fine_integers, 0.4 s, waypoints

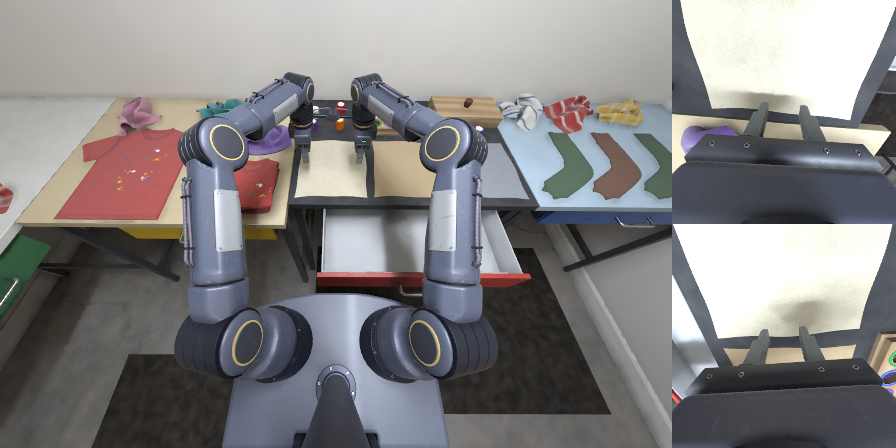R 642 -71 865, 0 0 -100, 100 0 0, 43. L 644 112 865, 0 0 -100, -100 -1 0, 44. Base. Head 0 60. Camera 41 14 1426, 50 -1 -87, 0 -100 1
64189,-7135,86513,22146,22244,-42,4281,64445,11212,86474,-22277,22129,-28,4410,0,0,0,8,10479

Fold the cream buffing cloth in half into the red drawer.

64319,-7228,85283,22143,22243,-70,4581,64405,11292,85299,-22273,22127,-32,4410,11,34,-1,6,10478
